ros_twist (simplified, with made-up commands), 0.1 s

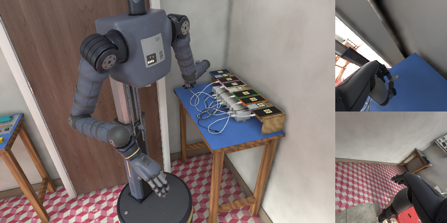R 340 -300 169, 0 0 -100, 99 17 0, 96, tips 15 -12 123, 21 106 124, 4 106 125, -13 107 122, -28 104 102. L -107 588 43, -9 2 -100, 60 80 -4, 0, tips 18 -37 105, 18 -58 108, 7 -45 63, -10 -42 56, -22 -42 51. Base. Camera 752 -672 830, -55 64 -54, 78 62 -5

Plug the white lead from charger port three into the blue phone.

right_twist: {linear: {x: 0.000, y: 0.000, z: 0.000}, angular: {x: 0.00, y: 0.00, z: 0.00}}
right_gripper: {position: 0.096}
right_thumb: {thumb_x: 0.000, thumb_y: 0.000, thumb_z: 0.000}
right_index: {index_x: 0.000, index_y: 0.000, index_z: 0.000}
right_middle: {middle_x: 0.000, middle_y: 0.000, middle_z: 0.000}
right_ring: {ring_x: 0.000, ring_y: 0.000, ring_z: 0.000}
right_little: {little_x: 0.000, little_y: 0.000, little_z: 0.000}
left_twist: {linear: {x: -0.011, y: 0.065, z: 0.035}, angular: {x: 0.07, y: 0.04, z: -0.70}}
left_gripper: {position: 0.000}
left_thumb: {thumb_x: 0.000, thumb_y: 0.000, thumb_z: 0.000}
left_index: {index_x: 0.000, index_y: 0.000, index_z: 0.000}
left_middle: {middle_x: 0.000, middle_y: 0.000, middle_z: 0.000}
left_ring: {ring_x: 0.000, ring_y: 0.000, ring_z: 0.000}
left_little: {little_x: 0.000, little_y: 0.000, little_z: 0.000}
cmd_vel: {linear: {x: 0.000, y: 0.000}, angular: {z: 0.00}}
